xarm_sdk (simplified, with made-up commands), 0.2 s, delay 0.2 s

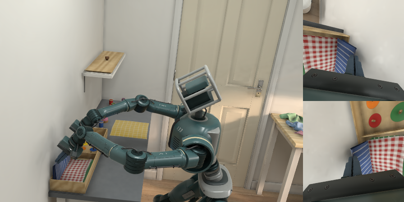R 698 33 916, 61 0 -79, -79 0 -61, 2. L 696 223 918, 62 1 -79, 79 1 62, 2. Base. Camera 247 1452 1752, 2 -93 -36, -99 -6 9
right.set_servo_cartesian([698.2, 32.6, 915.9, -142.2, 0.0, -90.0])
right.set_gripper_position(15)
left.set_servo_cartesian([696.1, 223.2, 918.1, 142.0, -0.1, 90.8])
left.set_gripper_position(15)
base.move(0.0, 0.0, 0.0)

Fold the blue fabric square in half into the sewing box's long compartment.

right.set_servo_cartesian([692.9, 32.2, 899.6, -142.2, -0.1, -90.0])
right.set_gripper_position(31)
left.set_servo_cartesian([691.4, 223.4, 902.2, 142.2, -0.1, 90.8])
left.set_gripper_position(22)
base.move(0.1, -0.2, 0.0)
